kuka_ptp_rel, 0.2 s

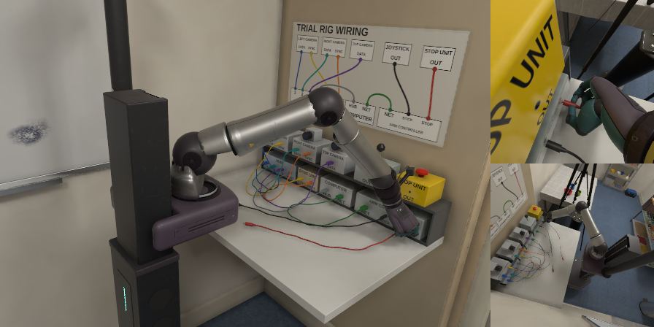R joints 40 67 23 70 118 -26 -58, 675 -300 36, 48 31 -82, -2 -93 -37, 0, tips 17 37 106, 19 57 108, 6 46 62, -10 44 56, -22 42 51. Torso joints 723. Base. Camera -447 -806 683, 60 71 -36, 77 -64 4

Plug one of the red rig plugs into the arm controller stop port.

PTP_REL {A1 -0.35, A2 -0.17, A3 -0.45, A4 0.14, A5 -0.25, A6 -0.01, A7 0.57}
